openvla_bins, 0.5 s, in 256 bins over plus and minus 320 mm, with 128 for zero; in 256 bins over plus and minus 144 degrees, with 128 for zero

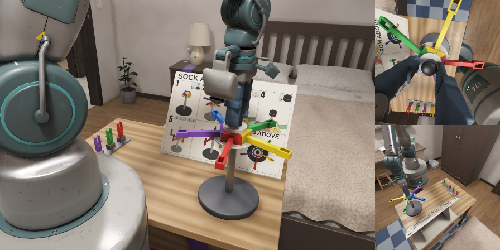R 110 -11 677, -3 89 45, -54 36 -76, 40. Camera 543, 1 -90 -44

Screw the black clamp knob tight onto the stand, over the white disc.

134 128 128 129 90 109 78
